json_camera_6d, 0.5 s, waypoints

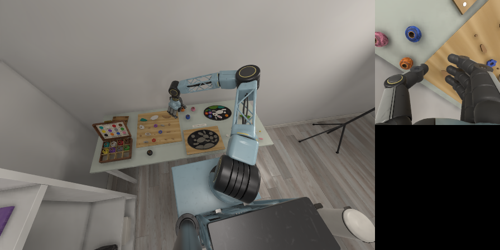R -98 -113 1122, -4 52 85, -63 65 -43, 43, tips 0 -34 176, 30 32 178, 0 32 178, -30 32 178. Base. Head -12 57. Camera 988, 0 -54 -84
{"arm": {"position": [-0.098, -0.113, 1.122], "rotation": [0.778, 0.551, -0.302, -0.627, 0.649, -0.430], "gripper": 0.043, "thumb": [0.000, -0.034, 0.176], "index": [0.030, 0.032, 0.178], "middle": [0.000, 0.032, 0.178], "ring": [-0.030, 0.032, 0.178]}, "base": [0.000, 0.000, 0.000], "head": [-0.204, 0.998]}

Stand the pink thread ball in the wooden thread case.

{"arm": {"position": [0.061, -0.204, 1.198], "rotation": [0.779, 0.556, -0.291, -0.626, 0.654, -0.425], "gripper": 0.044, "thumb": [0.000, -0.034, 0.175], "index": [0.030, 0.032, 0.178], "middle": [0.000, 0.033, 0.178], "ring": [-0.030, 0.032, 0.178]}, "base": [0.000, 0.000, 0.000], "head": [-0.204, 0.998]}
